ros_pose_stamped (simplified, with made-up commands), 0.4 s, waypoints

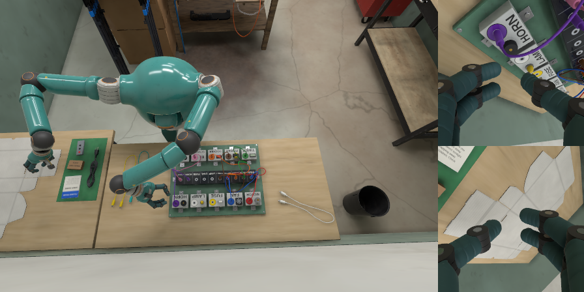R 377 -584 1016, 22 -61 -76, 68 -46 57, 18, tips 0 -18 146, 12 17 147, -12 17 147. L 531 9 978, 10 52 -85, -80 55 25, 19, tips 0 19 145, 12 -18 147, -12 -18 146. Base. Camera 678 259 1951, -38 0 -93, 2 100 -1
right_pose: {position: {x: 0.3769, y: -0.5845, z: 1.0158}, orientation: {x: 0.855, y: 0.387, z: -0.025, w: 0.345}}
right_gripper: {position: 0.0184}
right_thumb: {thumb_x: 0.0000, thumb_y: -0.0185, thumb_z: 0.1456}
right_index: {index_x: 0.0115, index_y: 0.0168, index_z: 0.1470}
right_middle: {middle_x: -0.0115, middle_y: 0.0173, middle_z: 0.1469}
left_pose: {position: {x: 0.5310, y: 0.0085, z: 0.9776}, orientation: {x: -0.420, y: 0.864, z: 0.223, w: 0.166}}
left_gripper: {position: 0.0194}
left_thumb: {thumb_x: 0.0000, thumb_y: 0.0185, thumb_z: 0.1454}
left_index: {index_x: 0.0115, index_y: -0.0179, index_z: 0.1469}
left_middle: {middle_x: -0.0115, middle_y: -0.0181, middle_z: 0.1463}
base: {forward: 0.0000, left: 0.0000, turn_left: 0.000}

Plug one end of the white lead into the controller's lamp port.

right_pose: {position: {x: 0.3770, y: -0.5832, z: 1.0164}, orientation: {x: 0.855, y: 0.387, z: -0.025, w: 0.345}}
right_gripper: {position: 0.0188}
right_thumb: {thumb_x: 0.0000, thumb_y: -0.0181, thumb_z: 0.1455}
right_index: {index_x: 0.0115, index_y: 0.0171, index_z: 0.1471}
right_middle: {middle_x: -0.0115, middle_y: 0.0176, middle_z: 0.1470}
left_pose: {position: {x: 0.5311, y: 0.0097, z: 0.9771}, orientation: {x: -0.420, y: 0.864, z: 0.222, w: 0.165}}
left_thumb: {thumb_x: 0.0000, thumb_y: 0.0188, thumb_z: 0.1455}
left_index: {index_x: 0.0115, index_y: -0.0175, index_z: 0.1468}
left_middle: {middle_x: -0.0115, middle_y: -0.0180, middle_z: 0.1463}
base: {forward: 0.0031, left: 0.0280, turn_left: 0.002}
